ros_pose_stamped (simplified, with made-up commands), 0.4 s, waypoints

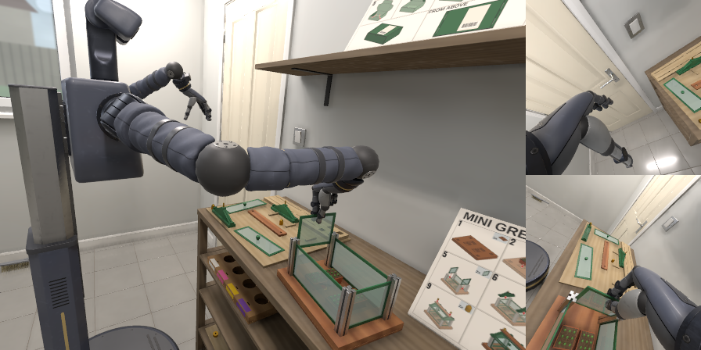R 475 -497 189, 2 7 -100, 38 92 7, 0, tips 15 39 125, 24 50 126, 6 53 125, -10 43 56, -22 42 51. L 456 259 388, 0 0 -100, -100 0 0, 96, tips 15 12 123, 21 -106 124, 4 -106 125, -13 -107 122, -28 -104 102. Base. Camera -79 -930 484, 60 75 -26, 79 -61 8
right_pose: {position: {x: 0.4748, y: -0.4966, z: 0.1892}, orientation: {x: 0.193, y: 0.981, z: 0.038, w: 0.000}}
right_gripper: {position: 0.0000}
right_thumb: {thumb_x: 0.0149, thumb_y: 0.0391, thumb_z: 0.1245}
right_index: {index_x: 0.0240, index_y: 0.0505, index_z: 0.1258}
right_middle: {middle_x: 0.0060, middle_y: 0.0534, middle_z: 0.1252}
right_ring: {ring_x: -0.0099, ring_y: 0.0428, ring_z: 0.0559}
right_little: {little_x: -0.0219, little_y: 0.0418, little_z: 0.0506}
left_pose: {position: {x: 0.4561, y: 0.2592, z: 0.3884}, orientation: {x: 0.707, y: -0.707, z: 0.000, w: 0.000}}
left_gripper: {position: 0.0960}
left_thumb: {thumb_x: 0.0151, thumb_y: 0.0120, thumb_z: 0.1231}
left_index: {index_x: 0.0211, index_y: -0.1057, index_z: 0.1242}
left_middle: {middle_x: 0.0040, middle_y: -0.1062, middle_z: 0.1253}
left_ring: {ring_x: -0.0125, ring_y: -0.1069, ring_z: 0.1215}
left_little: {little_x: -0.0281, little_y: -0.1044, little_z: 0.1022}
base: {forward: 0.0000, left: 0.0000, turn_left: 0.000}

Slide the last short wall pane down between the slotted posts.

right_pose: {position: {x: 0.4740, y: -0.4975, z: 0.1378}, orientation: {x: 0.182, y: 0.983, z: 0.038, w: 0.004}}
right_thumb: {thumb_x: 0.0197, thumb_y: 0.0591, thumb_z: 0.1165}
right_index: {index_x: 0.0209, index_y: 0.0401, index_z: 0.1219}
right_middle: {middle_x: 0.0055, middle_y: 0.0463, middle_z: 0.1217}
right_ring: {ring_x: -0.0100, ring_y: 0.0431, ring_z: 0.0558}
right_little: {little_x: -0.0216, little_y: 0.0419, little_z: 0.0505}
left_pose: {position: {x: 0.4561, y: 0.2592, z: 0.3883}, orientation: {x: 0.707, y: -0.707, z: 0.000, w: 0.000}}
base: {forward: 0.0000, left: 0.0000, turn_left: -0.001}
